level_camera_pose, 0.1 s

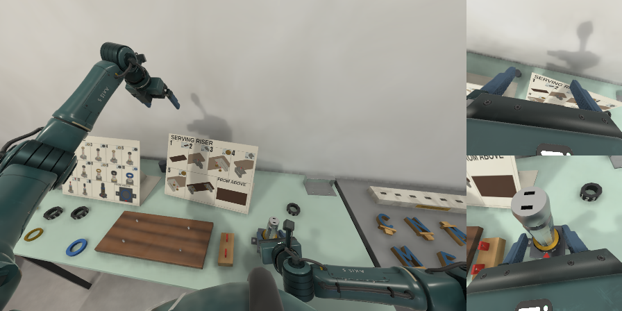R 129 552 266, -5 65 76, 100 -2 8, 69. L -274 207 598, 9 79 60, 99 0 -15, 110. Base. Camera 1402, 0 60 80, 100 0 0
R532638317495565576600498508069 L432552400509579560599500485110 B500500500

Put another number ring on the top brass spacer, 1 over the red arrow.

R532638317495565576600498508074
